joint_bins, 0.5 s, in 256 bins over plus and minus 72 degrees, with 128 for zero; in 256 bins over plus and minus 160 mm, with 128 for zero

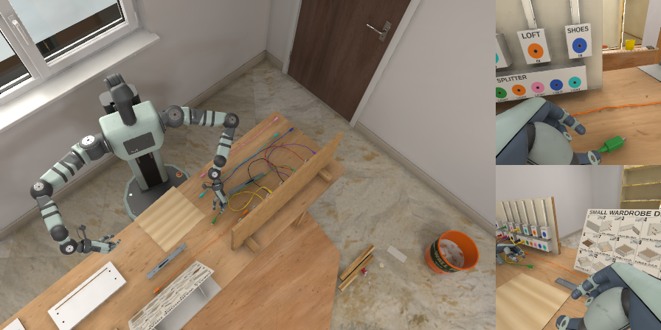R joints 104 66 71 79 40 -56 -62, 503 -276 201, -38 69 -62, 87 49 1, 15, tips 12 21 104, 13 59 105, 5 37 62, -8 34 55. L joints 65 70 89 116 13 38 -29, 531 234 52, 36 -57 -74, -85 -53 0, 15, tips 12 -20 104, 13 -59 106, 6 -37 62, -8 -34 55. Torso joints 712. Base. Camera 1209 -30 1892, -41 26 -88, 46 89 5

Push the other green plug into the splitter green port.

128 128 128 128 128 128 128 47 128 128 128 128 128 128 128 128 128 128 128 128 125 117 125 118 121 127 123 39 128 128 128 128 130 128 128 128 128 128 128 129 128 128 128 128
